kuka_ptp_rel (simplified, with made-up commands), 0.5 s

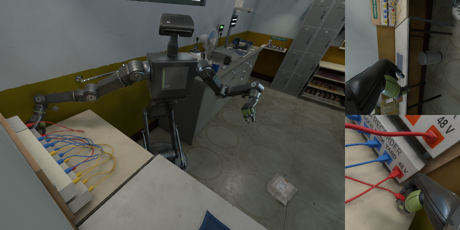R joints -25 53 100 28 53 -70 -74, 11 -819 15, 1 -2 -100, 84 -54 2, 6, tips 15 31 124, 16 61 126, 7 43 74, -10 40 66, -21 39 59. L joints -13 45 43 115 93 -85 -98, 379 418 208, 68 7 -73, -9 100 1, 12, tips 16 -28 125, 15 -66 126, 6 -44 74, -10 -41 66, -21 -39 59. Torso joints 427. Base. Camera 922 -331 763, -74 31 -59, 32 94 9

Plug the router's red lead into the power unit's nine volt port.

R: PTP_REL {A1 -0.81, A2 -2.40, A3 0.34, A4 3.85, A5 0.88, A6 -2.89, A7 -1.83}
R: GRIP(0.0)
R: SET_thumb({thumb_x 1.0, thumb_y 10.7, thumb_z -2.5})
R: SET_index({index_x 1.7, index_y -10.6, index_z -3.4})
R: SET_middle({middle_x 0.0, middle_y 0.0, middle_z -3.1})
R: SET_ring({ring_x 0.0, ring_y -0.1, ring_z -3.0})
R: SET_little({little_x -0.3, little_y 0.1, little_z -3.0})
L: GRIP(12.3)
